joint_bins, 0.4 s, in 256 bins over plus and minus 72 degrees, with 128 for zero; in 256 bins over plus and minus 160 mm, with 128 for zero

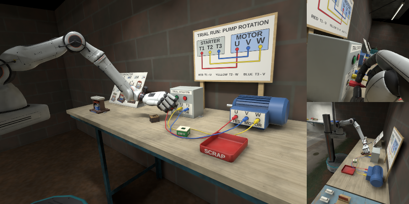R joints 37 65 80 82 -62 10, 601 -629 823, 31 -59 -75, -32 -80 51, 0, tips 25 53 153, 30 81 155, 9 62 95, -14 58 85, -30 57 77. Torso joints 547. Base. Camera -342 -950 1111, 88 42 -22, 42 -91 -8

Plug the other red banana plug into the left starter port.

128 130 124 130 129 125 0 129 128 129 128 128 128 128 129 125 128 129 126 127 129 126 128 128 128 128
